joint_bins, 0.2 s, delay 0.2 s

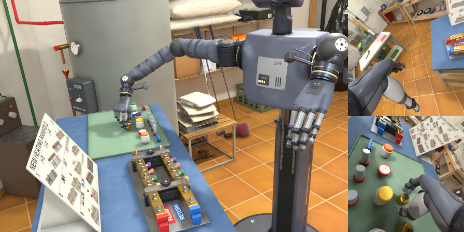R joints 84 98 -114 68 149 -53 -90, 347 -654 41, 3 2 -100, 86 52 3, 43, tips 14 18 124, 24 76 126, 6 76 126, -10 40 66, -21 40 59. L joints 82 68 -56 119 72 -90 46, 500 299 307, 0 0 -100, -100 0 0, 96, tips 15 12 123, 21 -106 124, 4 -106 125, -13 -107 122, -28 -104 102. Torso joints 739. Base. Camera 1231 609 682, -64 -67 -38, -70 71 -8

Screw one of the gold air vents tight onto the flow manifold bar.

128 128 128 128 128 128 128 85 129 132 127 128 123 128 128 123 128 128 128 128 128 128 128 128 128 128 128 128 128 128 255 128 128 128 128 128 128 128 128 128 128 128 128 128 128 128 128 128 128 128
